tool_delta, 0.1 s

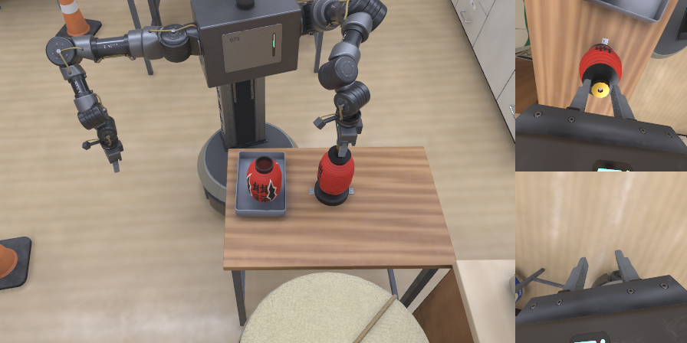R -606 1423 1059, -12 99 -7, -50 0 86, 50. L 240 1044 836, 0 100 0, -1 0 100, 38. Base. Camera 2032, -1 81 58, 100 1 0

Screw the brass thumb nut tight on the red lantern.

R500500500 L500500500500500454500 B500500500
